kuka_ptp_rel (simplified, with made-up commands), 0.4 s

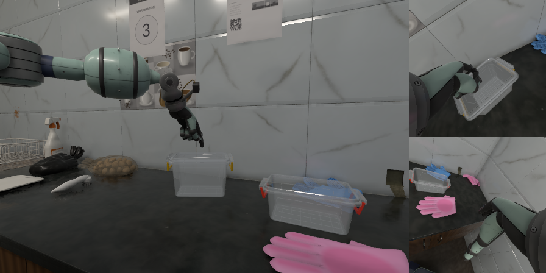R joints 120 9 -94 110 -99 87 -78, 447 77 1151, 0 0 -100, 100 0 0, 96, tips 15 -12 123, 21 106 124, 4 106 125, -13 107 122. L joints -21 93 20 88 70 -64 60, 496 651 1026, 5 -14 -99, -62 -78 8, 0, tips 33 -78 95, 29 -110 121, 5 -41 64, -10 -38 59. Torso joints 425. Camera 298 60 1117, 38 92 -9, 93 -38 -1

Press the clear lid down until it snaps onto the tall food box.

R: PTP_REL {A1 -0.01, A2 -0.09, A3 -0.01, A4 -0.10, A5 0.01, A6 0.01, A7 -0.02}
L: PTP_REL {A1 -8.72, A2 11.46, A3 -1.87, A4 0.91, A5 2.48, A6 -2.47, A7 17.79}
